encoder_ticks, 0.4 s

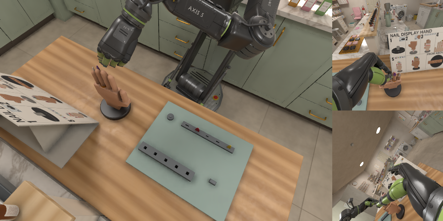R joints 22 35 20 108 -90 51 -121, 522 -301 340, 32 93 17, 94 -33 5, 96, tips 15 -12 123, 21 106 124, 4 106 125, -13 107 122, -28 104 102. L joints 83 26 -61 84 47 -80 86, 652 77 253, 24 -46 -86, -90 -44 -1, 0, tips 15 -37 125, 17 -49 125, 6 -45 63, -10 -42 56, -22 -41 51. Torso joints 438. Base. Camera 806 458 643, -36 -33 -87, -69 72 1
2293,2443,2272,3278,1019,2627,672,96,15,-12,123,21,106,124,4,106,125,-13,107,122,-28,104,102,2993,2340,1356,3004,2587,1140,3030,0,15,-37,125,17,-49,125,6,-45,63,-10,-42,56,-22,-41,51,438,0,0,2048

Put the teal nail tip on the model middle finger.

2293,2443,2272,3278,1019,2627,671,96,15,-12,123,21,106,124,4,106,125,-13,107,122,-28,104,102,2983,2338,1352,3005,2573,1149,3041,0,17,-48,121,18,-44,123,6,-45,63,-10,-43,56,-21,-41,52,438,0,0,2048
